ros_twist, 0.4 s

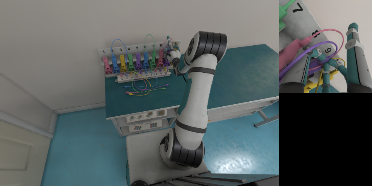R 781 -207 191, 100 -3 2, -3 -100 4, 10, tips 0 -12 131, 95 -31 143, 8 11 132, -5 12 132, -100 -32 140. Base. Head -10 56. Camera 11 174 757, 55 -10 -83, -17 -99 0

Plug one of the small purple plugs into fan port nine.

twist: {linear: {x: -0.001, y: -0.002, z: -0.005}, angular: {x: 0.00, y: 0.00, z: 0.00}}
gripper: {position: 0.000}
thumb: {thumb_x: 0.000, thumb_y: 0.000, thumb_z: 0.000}
index: {index_x: 0.000, index_y: 0.000, index_z: 0.000}
middle: {middle_x: 0.000, middle_y: 0.000, middle_z: 0.000}
ring: {ring_x: 0.000, ring_y: 0.000, ring_z: 0.000}
little: {little_x: 0.000, little_y: 0.000, little_z: 0.000}
cmd_vel: {linear: {x: 0.000, y: 0.000}, angular: {z: 0.000}}
head: {pan: 0.00, tilt: 0.00}
